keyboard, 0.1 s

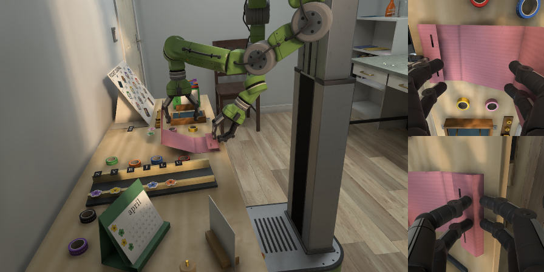R 23 482 1097, -62 78 -4, 78 62 5, 9, tips 19 -13 147, 18 13 146, -18 13 146, -18 -12 147. L -110 376 1054, 0 100 0, -100 0 -7, 87, tips 18 52 147, 18 -51 147, -18 -51 147, -18 51 147. Base. Camera 503, -3 40 92, 100 7 0

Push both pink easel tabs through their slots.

R> x1 L> a2 f11 s3 z5 thumb 0 -4 0 index 0 4 0 middle 0 4 0 ring 0 -4 0
